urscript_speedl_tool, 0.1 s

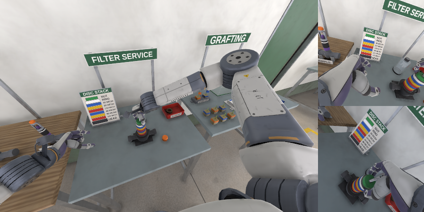R -112 470 415, 1 100 0, -63 0 78, 49, tips 15 15 124, 24 79 125, 6 79 125, -10 40 66, -22 39 60. L -338 457 288, 59 64 49, 63 1 -77, 49, tips 15 -3 124, 15 -90 126, 6 -43 74, -10 -40 66, -21 -39 60. Base. Camera 650, 0 65 76, 100 0 0

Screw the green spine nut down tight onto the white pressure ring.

speedl(in_tool([0.005, -0.001, 0.004, -0.02, -0.01, -1.15]), a=5) # right
rq_move(124) # right
set_thumb([0.000, 0.000, 0.000]) # right
set_index([0.000, 0.000, 0.000]) # right
set_middle([0.000, 0.000, 0.000]) # right
set_ring([0.000, 0.000, 0.000]) # right
set_little([0.000, 0.000, 0.000]) # right
speedl(in_tool([0.000, 0.000, 0.000, 0.00, 0.00, 0.00]), a=5) # left
rq_move(126) # left
set_thumb([0.000, 0.000, 0.000]) # left
set_index([0.000, 0.000, 0.000]) # left
set_middle([0.000, 0.000, 0.000]) # left
set_ring([0.000, 0.000, 0.000]) # left
set_little([0.000, 0.000, 0.000]) # left
set_base([0.000, 0.000, 0.00])
